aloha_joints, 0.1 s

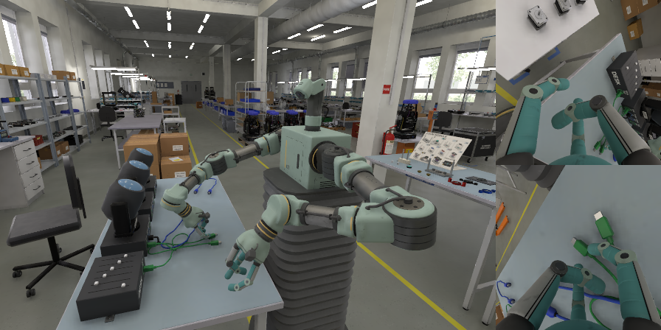R joints 76 3 -99 48 154 -137 80, 463 -76 896, -58 -21 -79, 74 25 -62, 37, tips 0 28 102, 22 13 146, -22 13 146. L joints 80 82 -93 134 63 -71 -95, 465 378 1018, 64 0 -77, 77 0 64, 35, tips 0 -28 102, 21 -12 147, -21 -13 147. Torso joints 438. Base. Camera 574 932 1505, -27 -92 -29, -96 28 1
[1.396, 1.433, -1.627, 2.337, 1.099, -1.237, -1.662, 0.25, 0.000, -0.028, 0.102, 0.021, -0.012, 0.147, -0.021, -0.013, 0.147, 1.320, 0.046, -1.731, 0.841, 2.694, -2.383, 1.392, 0.26, 0.000, 0.028, 0.102, 0.022, 0.013, 0.146, -0.022, 0.013, 0.146, 0.438, 0.000, 0.000, 0.000]

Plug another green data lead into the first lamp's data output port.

[1.396, 1.435, -1.627, 2.335, 1.099, -1.233, -1.666, 0.25, 0.000, -0.029, 0.102, 0.021, -0.012, 0.147, -0.021, -0.013, 0.147, 1.283, 0.095, -1.717, 0.933, 2.628, -2.311, 1.400, 0.26, 0.000, 0.028, 0.101, 0.022, 0.012, 0.146, -0.023, 0.013, 0.147, 0.438, 0.000, 0.000, 0.000]
